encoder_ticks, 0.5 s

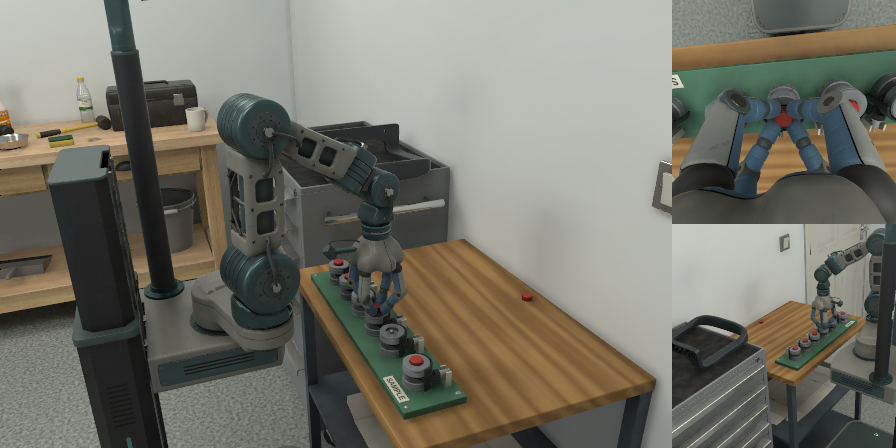R joints 73 -87 -5 135 0 50 -26, 358 -93 81, 0 0 -100, 76 65 0, 17, tips 0 -18 156, 18 0 156, 0 18 156, -19 0 156. Torso joints 503. Base. Camera -38 -1086 714, 28 88 -39, 95 -31 -3
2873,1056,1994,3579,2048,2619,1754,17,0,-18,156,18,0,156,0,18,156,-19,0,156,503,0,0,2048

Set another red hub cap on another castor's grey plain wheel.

2873,1056,1995,3579,2048,2619,1754,47,0,-37,156,37,0,156,0,37,156,-37,0,156,503,0,0,2048
